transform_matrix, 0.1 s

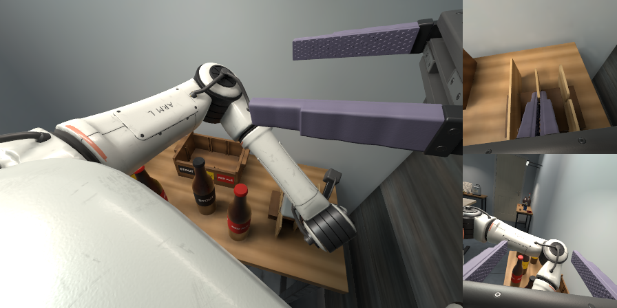R 326 132 1278, -19 96 -22, 97 22 9, 128. L 486 76 864, 60 27 -75, 40 -92 0, 3. Base. Camera 132 51 1367, 53 44 -73, 63 -77 0
right matrix: -0.134 0.972 -0.193 0.326 0.201 0.217 0.955 0.132 0.970 0.089 -0.224 1.278; gripper: 0.128
left matrix: 0.693 0.400 0.600 0.486 0.299 -0.916 0.266 0.076 0.656 -0.005 -0.755 0.864; gripper: 0.003
base: 0.000 0.000 0.000

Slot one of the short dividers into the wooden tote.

left matrix: 0.692 0.400 0.601 0.486 0.300 -0.916 0.265 0.076 0.657 -0.003 -0.754 0.880; gripper: 0.000
